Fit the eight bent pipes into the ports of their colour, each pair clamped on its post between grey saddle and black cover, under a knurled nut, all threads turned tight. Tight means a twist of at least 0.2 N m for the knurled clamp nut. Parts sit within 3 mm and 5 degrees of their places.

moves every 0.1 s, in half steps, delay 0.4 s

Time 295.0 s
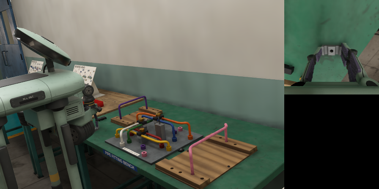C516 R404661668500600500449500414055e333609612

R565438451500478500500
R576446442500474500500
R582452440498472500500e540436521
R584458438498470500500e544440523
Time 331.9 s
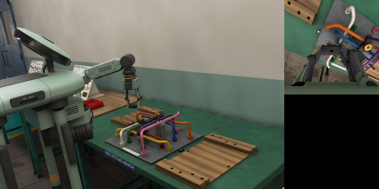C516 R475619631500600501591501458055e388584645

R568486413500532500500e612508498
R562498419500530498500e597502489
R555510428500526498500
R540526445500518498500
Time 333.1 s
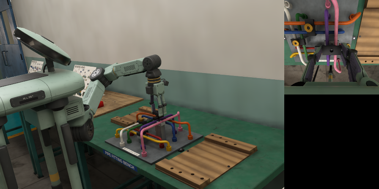C516 R505621594500600500563500422055e432580644

R500508502
R500512502
R502512502
R502512500
R500512500
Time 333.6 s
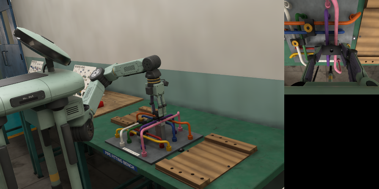C516 R505621594500600500562500422055e432580644

R500512500
R500512500
R500512500
R500512500
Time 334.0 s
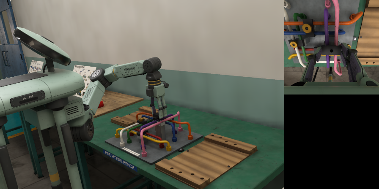C516 R505624594500600500563500422055e432581644

R500512500
R500512500
R500512500
R500512500
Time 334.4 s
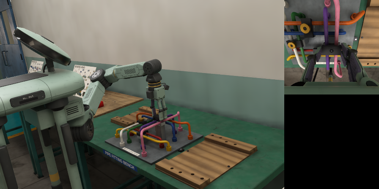C516 R505626594500600500562500422055e432582645

R500512500
R500510500
R500508500
R500500500
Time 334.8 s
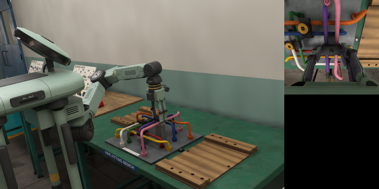C516 R505629594500600500562500422055e432583645

hold
hold
hold
hold
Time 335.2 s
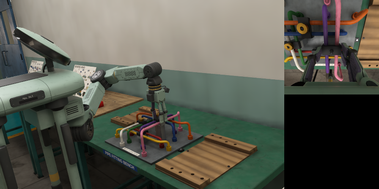C516 R505630594500600500562500422055e432583646

hold
R500500500500500500510
hold
hold
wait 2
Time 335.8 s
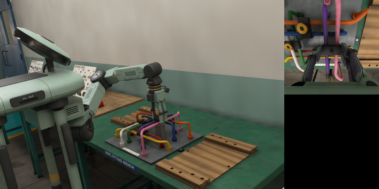C516 R505630594500600500562500422055e432583646

hold
R500488500
R498474500
R496454502
R491442509500500500476
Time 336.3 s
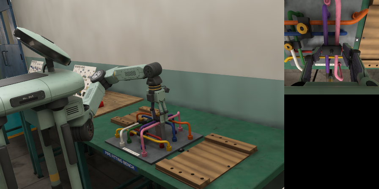C516 R505630594500600500562500422065e432583646

R474446528
R455462547
R437480567
R426494578
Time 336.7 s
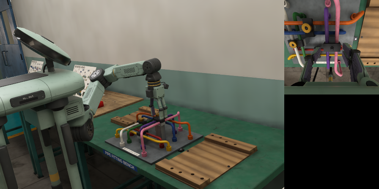C516 R504623594500600500562500422065e431581645

R420506582e406542527
R420512582e407548523
R422518582e398530508
R422520582e387510492
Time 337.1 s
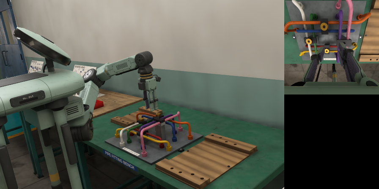C516 R494616605501600500562500422041e421581646

R422520580e384496477
R422520580e394504472
R422520580e399502465
R422522582e409514469
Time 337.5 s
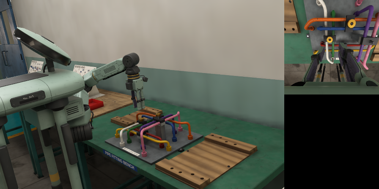C516 R477619622501600500563499422041e400589650

R422520582e417508464
R424522580e425508462
R422520582e433510463
R422520580e441502460
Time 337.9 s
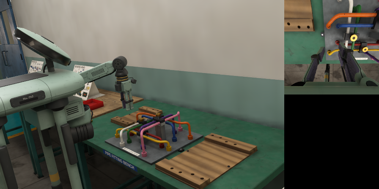C516 R459623640501600500562499422041e372590643

R422520582e447506464
R422520582e458508469
R422522582e463498467
R422520582e470496470
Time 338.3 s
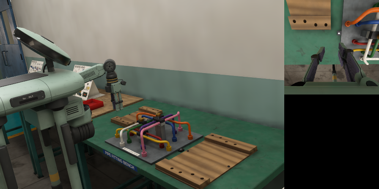C516 R444627654501600499562499422041e361592637

R422518580
R422520582
R422524582
R424526582
